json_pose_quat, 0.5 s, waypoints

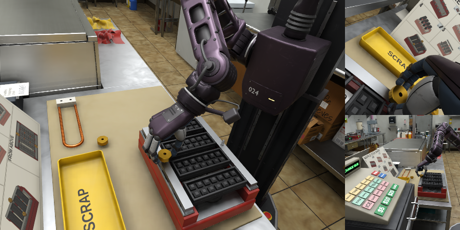R 531 -20 117, 0 0 -100, 94 -35 0, 27, tips 13 19 104, 20 60 105, 6 58 105, -8 33 55, -18 33 50. Base. Camera 797 207 484, -62 -51 -60, -70 71 11
{"arm": {"position": [0.531, -0.020, 0.117], "rotation": [0.003, -0.822, -0.569, 0.001], "gripper": 0.027, "thumb": [0.013, 0.019, 0.104], "index": [0.020, 0.060, 0.105], "middle": [0.006, 0.058, 0.105], "ring": [-0.008, 0.033, 0.055], "little": [-0.018, 0.033, 0.050]}, "base": [0.000, 0.000, 0.000]}

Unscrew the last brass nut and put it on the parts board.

{"arm": {"position": [0.530, -0.020, 0.117], "rotation": [0.002, -0.636, -0.772, 0.001], "gripper": 0.006, "thumb": [0.016, 0.053, 0.090], "index": [0.018, 0.042, 0.099], "middle": [0.005, 0.041, 0.098], "ring": [-0.008, 0.033, 0.052], "little": [-0.017, 0.033, 0.048]}}
